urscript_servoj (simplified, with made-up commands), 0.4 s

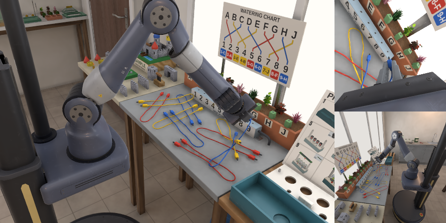R joints 30 45 91 85 28 0, 614 -198 939, 74 11 -67, 67 -28 69, 12. Torso joints 518. Base. Camera -159 -787 1532, 48 70 -53, 83 -55 1
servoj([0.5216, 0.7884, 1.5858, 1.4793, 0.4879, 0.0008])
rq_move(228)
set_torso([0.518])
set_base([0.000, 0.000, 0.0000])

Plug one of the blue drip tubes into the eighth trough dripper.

servoj([0.5070, 0.7841, 1.4573, 1.2105, 0.5214, -0.1944])
rq_move(255)
set_base([0.000, 0.000, 0.0004])
